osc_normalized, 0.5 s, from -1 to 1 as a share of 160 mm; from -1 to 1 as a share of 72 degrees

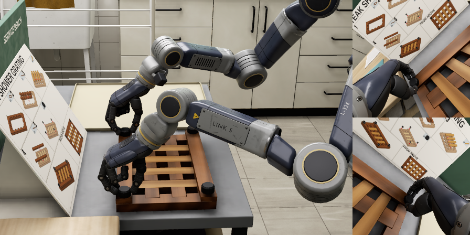R 600 -152 930, 0 0 -100, 100 5 0, 23, tips 14 28 124, 24 66 125, 6 66 125, -10 40 58, -21 40 53. L 600 153 932, 0 0 -100, -98 19 0, 23, tips 15 -27 124, 24 -66 126, 6 -66 125, -10 -40 58, -22 -40 53. Base. Camera 580 1158 1545, -8 -91 -41, -100 8 2

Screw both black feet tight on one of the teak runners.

[0.007, 0.003, -0.001, -0.002, -0.003, -0.723, 0.83, 0.000, 0.000, 0.000, 0.000, 0.000, 0.000, 0.000, 0.000, 0.000, 0.001, 0.006, -0.008, -0.003, 0.008, -0.008, -0.002, 0.006, 0.004, 0.003, 0.004, -0.694, 0.82, -0.004, -0.007, -0.006, 0.000, 0.000, 0.000, 0.000, 0.000, 0.000, -0.005, -0.019, -0.016, -0.002, -0.007, -0.006, 0.000, 0.000, 0.000]
